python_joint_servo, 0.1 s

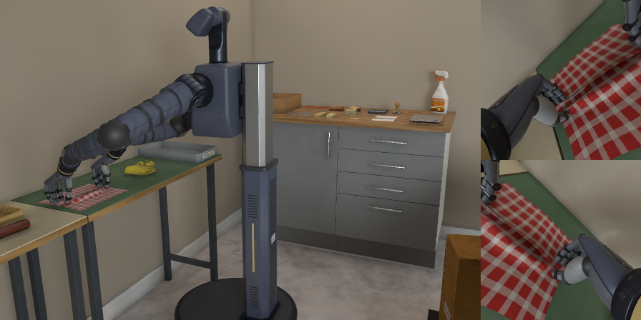R joints 51 -11 -79 70 12 -83 77, 511 172 16, 0 0 -100, 100 2 0, 17, tips 15 26 125, 22 57 126, 4 58 125, -13 55 122, -28 56 109. L joints 40 70 -64 97 55 -36 26, 529 377 16, 1 0 -100, -98 19 -1, 21, tips 15 -24 125, 21 -60 126, 4 -61 126, -12 -55 122, -28 -56 109. Torso joints 709. Base. Camera -706 1667 585, 36 -90 -25, -93 -37 -2
right.servo_j([0.893, -0.191, -1.383, 1.223, 0.216, -1.445, 1.342])
right.gripper.move(0.017)
right.move_thumb(0.015, 0.026, 0.125)
right.move_index(0.022, 0.057, 0.126)
right.move_middle(0.004, 0.058, 0.125)
right.move_ring(-0.013, 0.055, 0.122)
right.move_little(-0.028, 0.056, 0.109)
left.servo_j([0.697, 1.214, -1.110, 1.698, 0.953, -0.629, 0.459])
left.gripper.move(0.021)
left.move_thumb(0.015, -0.024, 0.125)
left.move_index(0.021, -0.060, 0.126)
left.move_middle(0.004, -0.061, 0.126)
left.move_ring(-0.012, -0.055, 0.122)
left.move_little(-0.028, -0.056, 0.109)
torso.move(0.709)
base.move(0.000, 0.000, 0.000)

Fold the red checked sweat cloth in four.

right.servo_j([0.890, -0.193, -1.388, 1.208, 0.211, -1.436, 1.344])
right.gripper.move(0.002)
right.move_thumb(0.015, 0.035, 0.124)
right.move_index(0.021, 0.050, 0.125)
right.move_middle(0.004, 0.053, 0.125)
right.move_ring(-0.013, 0.050, 0.122)
right.move_little(-0.028, 0.051, 0.109)
left.servo_j([0.691, 1.209, -1.115, 1.687, 0.950, -0.626, 0.456])
left.gripper.move(0.009)
left.move_thumb(0.015, -0.032, 0.125)
left.move_index(0.021, -0.053, 0.126)
left.move_middle(0.004, -0.055, 0.126)
left.move_ring(-0.012, -0.050, 0.122)
left.move_little(-0.028, -0.050, 0.109)
